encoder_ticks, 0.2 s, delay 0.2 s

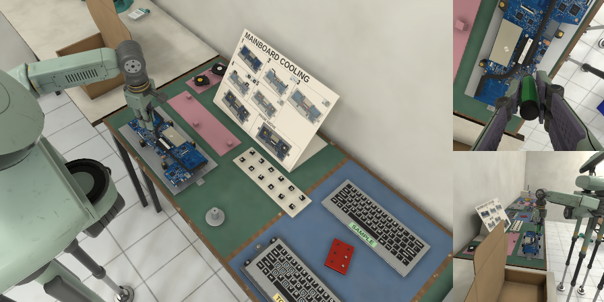R joints -107 110 72 126 63 92 39, 502 218 150, 0 0 -100, -89 -47 0, 20. Torso joints 616. Base. Camera 227 -494 974, 38 45 -81, 76 -65 0
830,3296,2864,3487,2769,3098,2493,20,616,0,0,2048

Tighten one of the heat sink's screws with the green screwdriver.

829,3301,2866,3487,2767,3091,1861,0,617,0,0,2048
